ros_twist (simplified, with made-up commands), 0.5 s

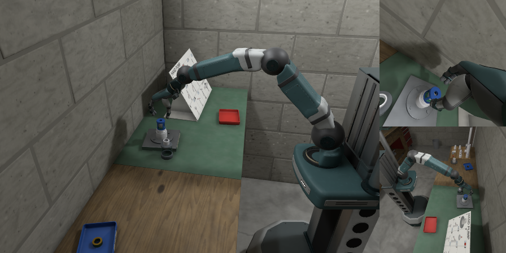R 707 -249 916, 3 -1 -100, 92 -38 4, 53, tips 15 13 124, 21 81 125, 4 81 125. Base. Camera 566 937 1572, 1 -85 -52, -100 -1 0

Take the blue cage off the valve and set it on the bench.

twist: {linear: {x: 0.003, y: -0.012, z: 0.000}, angular: {x: 0.01, y: 0.01, z: -0.02}}
gripper: {position: 0.054}
thumb: {thumb_x: 0.000, thumb_y: 0.000, thumb_z: 0.000}
index: {index_x: 0.000, index_y: 0.000, index_z: 0.000}
middle: {middle_x: 0.000, middle_y: 0.000, middle_z: 0.000}
cmd_vel: {linear: {x: 0.000, y: 0.000}, angular: {z: 0.000}}
